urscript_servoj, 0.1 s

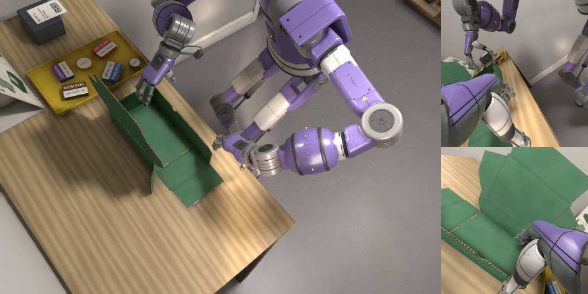R joints 71 17 -55 120 25 -103 50, 446 26 117, -7 -2 -100, 95 30 -7, 96, tips 15 -13 123, 22 105 124, 4 106 125, -12 107 122. L joints 82 96 -86 119 128 -43 -84, 317 299 63, 2 -11 -99, -24 97 -11, 83, tips 16 2 124, 21 -96 126, 4 -96 125, -13 -96 122. Torso joints 407. Base. Camera 758 765 1201, -32 -39 -87, -88 45 13
servoj([1.2466, 0.2885, -0.9667, 2.1019, 0.4351, -1.8059, 0.8642]) # right
rq_move(0) # right
set_thumb([0.015, -0.013, 0.123]) # right
set_index([0.022, 0.105, 0.124]) # right
set_middle([0.004, 0.106, 0.125]) # right
set_ring([-0.012, 0.107, 0.122]) # right
servoj([1.4387, 1.6796, -1.5043, 2.0689, 2.2418, -0.7446, -1.4651]) # left
rq_move(35) # left
set_thumb([0.016, 0.002, 0.124]) # left
set_index([0.021, -0.096, 0.126]) # left
set_middle([0.004, -0.096, 0.125]) # left
set_ring([-0.013, -0.096, 0.122]) # left
set_torso([0.407])
set_base([0.000, 0.000, 0.0000])

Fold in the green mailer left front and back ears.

servoj([1.1920, 0.2691, -1.0180, 2.0506, 0.3321, -1.7646, 0.9232]) # right
set_index([0.021, 0.105, 0.124]) # right
servoj([1.4392, 1.6799, -1.5020, 2.0719, 2.2353, -0.7437, -1.4566]) # left
set_thumb([0.015, 0.002, 0.124]) # left
set_index([0.021, -0.095, 0.126]) # left
set_base([0.000, 0.000, 0.0001])
